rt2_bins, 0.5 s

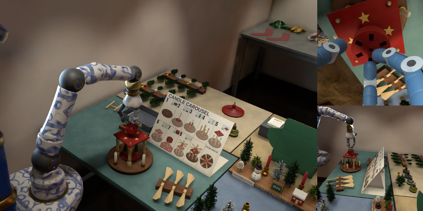R 520 -42 987, 1 -1 -100, 59 -81 2, 27, tips 0 -41 147, 10 6 147, -10 6 147. Base. Camera -565 -992 1937, 69 51 -51, 63 -77 9

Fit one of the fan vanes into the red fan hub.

0 129 115 135 128 128 128 209 128 128 128 128 128 128 128 128 128 128 128 128
